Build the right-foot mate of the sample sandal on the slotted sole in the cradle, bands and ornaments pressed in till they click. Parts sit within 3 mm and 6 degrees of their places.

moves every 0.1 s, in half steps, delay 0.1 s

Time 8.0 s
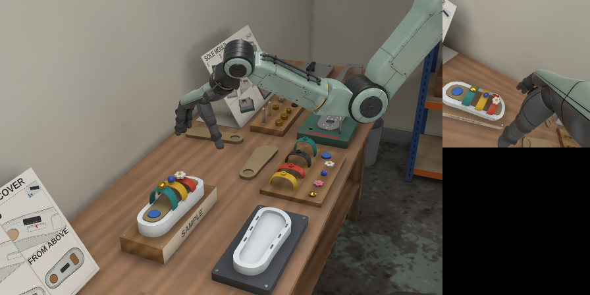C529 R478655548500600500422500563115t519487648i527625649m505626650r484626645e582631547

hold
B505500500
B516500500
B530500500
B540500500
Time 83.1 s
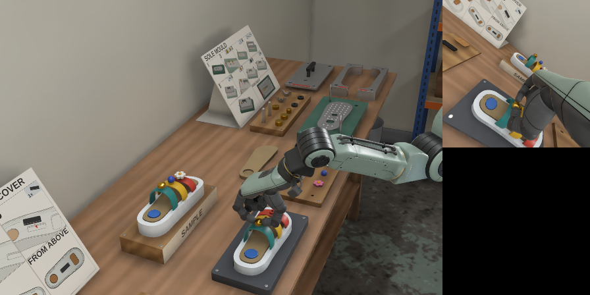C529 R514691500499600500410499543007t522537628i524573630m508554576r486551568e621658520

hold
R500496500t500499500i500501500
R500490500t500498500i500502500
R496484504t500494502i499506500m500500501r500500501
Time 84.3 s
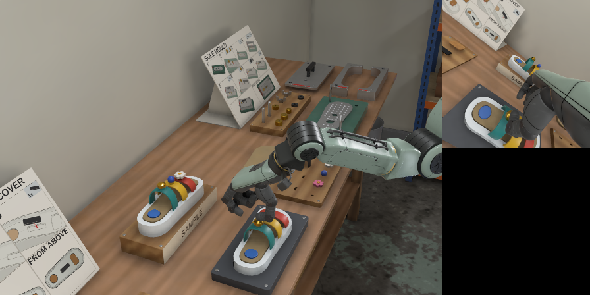C529 R509688503500600500410500543018t522531628i523582631m508553589r486548579e616656520

R500522500
R498522502
R498520502
R498506502t501499503
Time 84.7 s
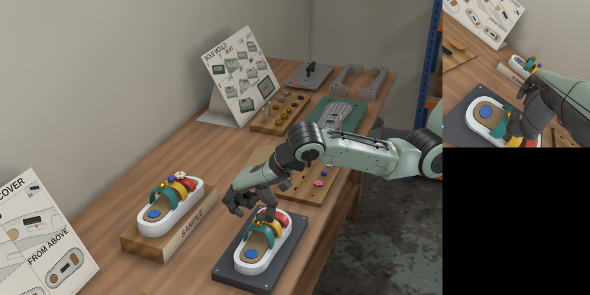C529 R509688503500600500410500543017t522531627i523582631m508553590r486548579e617656520

R498494502
R498494502
hold
hold
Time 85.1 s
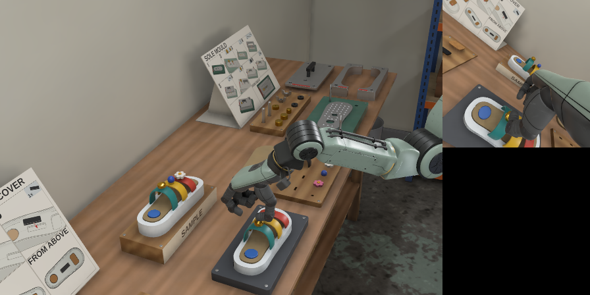C529 R509688503500600500410500543018t523530630i523582631m508553590r486548579e616656520

Rt500500499
R502496500t500502499i500498500
R508484510500502500500t500503498i500498499m500500499
R517472524t500501500i500499500m500499500
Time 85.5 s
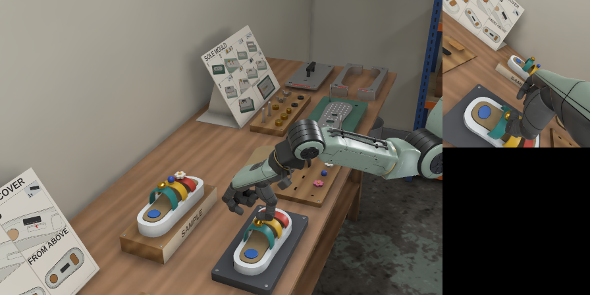C529 R510686504500600500410500543016t523532629i523581630m508553590r486548579e617656520

R533480545500502500500t500501499i500498499
R548494567t500503499i501497499m500500497r500501497
R554508579500504500500t499500500i500500501m500501500r500500501
R556518581i500501501r500500501
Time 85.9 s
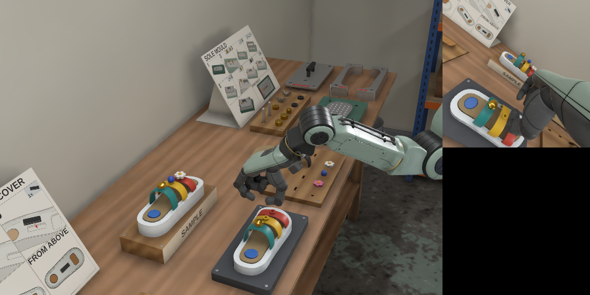C529 R519684517499600500411499545013t523534628i524579630m508552588r486549578e625661527

R558522581502504498500t500498501m500500502
R558522581502506498500
R556522581500506498500
R556522581
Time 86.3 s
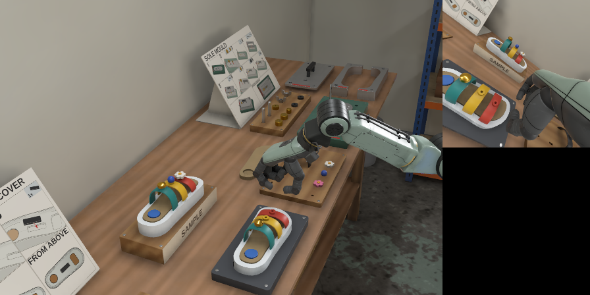C529 R532689535500600500412500548015t522532629i523580631m508553590r486548580e639667534

R556520579500504500500
R558520579500506500500
R558522581502506500500
R556522579502504500500
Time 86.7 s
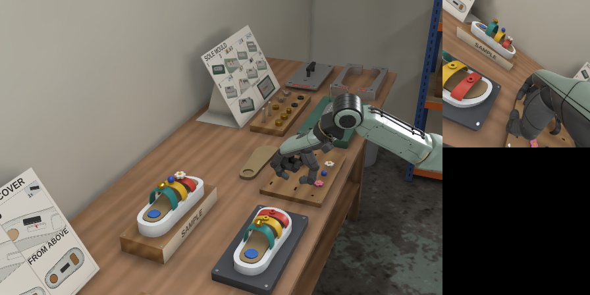C529 R544693553499600500414499551015t522532629i523580631m508553590r486548580e652669538

R556522579500504498500
R556520581500506498500
R558522581
R556522579502504500500
